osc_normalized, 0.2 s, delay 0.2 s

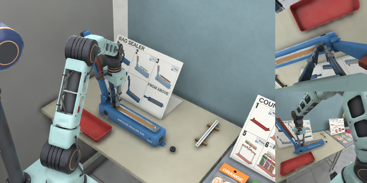R 511 171 100, -1 -1 -100, 13 99 -1, 24. Base. Camera -425 -657 1143, 63 47 -62, 61 -80 1

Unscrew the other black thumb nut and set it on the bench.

[0.001, -0.002, 0.001, 0.005, -0.005, 0.661, 0.79, 0.000, 0.000, 0.000]
